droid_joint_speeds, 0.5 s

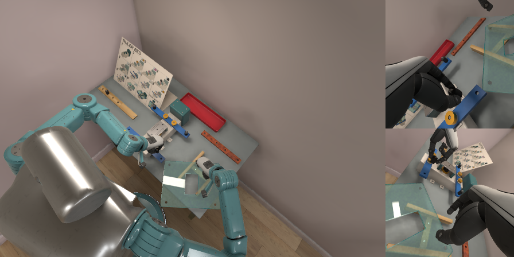R joints 18 65 -9 127 84 -72 -19, 384 -269 172, 0 0 -100, 54 84 0, 25, tips 15 19 124, 15 75 126, 6 43 74. L joints 75 15 -88 124 34 -95 81, 375 -32 146, 0 1 -100, -93 36 0, 6, tips 15 -31 124, 16 -59 126, 7 -45 63. Torso joints 319. Base. Camera 109 -297 1120, 42 16 -90, 48 -87 7

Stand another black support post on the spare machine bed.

[0.00, 0.00, 0.00, 0.00, 0.00, 0.00, 0.00, 0.73, 0.000, 0.000, 0.000, 0.000, 0.000, 0.000, 0.000, 0.000, 0.000, -0.09, -0.13, -0.12, -0.14, -0.14, 0.07, 0.03, 1.00, 0.000, 0.000, 0.000, 0.000, 0.000, 0.000, 0.000, 0.000, 0.000, -0.001, 0.000, 0.000, 0.000]
